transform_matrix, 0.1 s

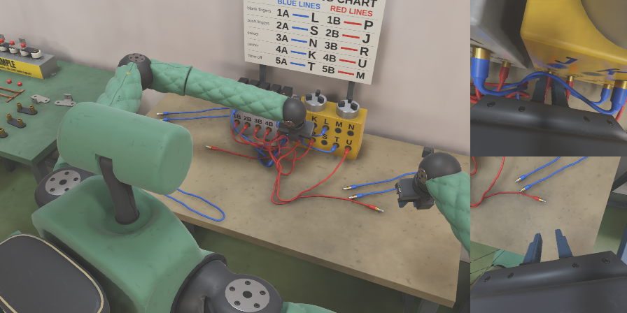R 678 -328 179, 32 27 -91, 64 -76 0, 27. L 877 127 56, 48 12 -87, 25 -97 0, 12. Base. Camera -256 -527 1076, 58 49 -65, 62 -78 -3
right matrix: 0.693 0.644 0.324 0.678 0.583 -0.765 0.275 -0.328 0.425 -0.002 -0.905 0.179; gripper: 0.027
left matrix: 0.839 0.252 0.483 0.877 0.219 -0.968 0.124 0.127 0.499 0.002 -0.867 0.056; gripper: 0.012
base: 0.000 0.000 0.000

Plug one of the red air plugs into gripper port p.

right matrix: 0.692 0.644 0.324 0.678 0.583 -0.765 0.275 -0.328 0.425 -0.001 -0.905 0.179
left matrix: 0.831 0.243 0.499 0.879 0.214 -0.970 0.117 0.127 0.513 0.009 -0.858 0.055; gripper: 0.026
